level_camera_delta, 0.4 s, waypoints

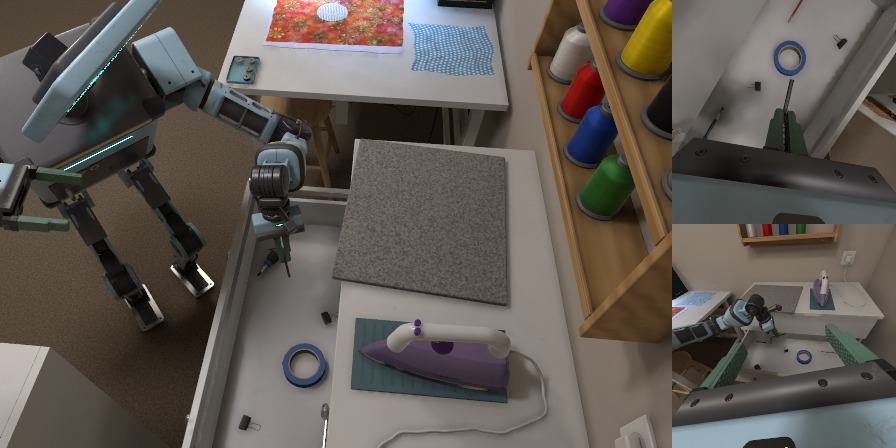R -470 715 553, 94 31 10, 15 -15 -98, 110. L -119 1045 643, 10 93 -35, -96 0 -26, 4. Camera 1333, 0 82 58, 100 0 0

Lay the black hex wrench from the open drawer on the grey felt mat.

R500500500 L595386525498487499496
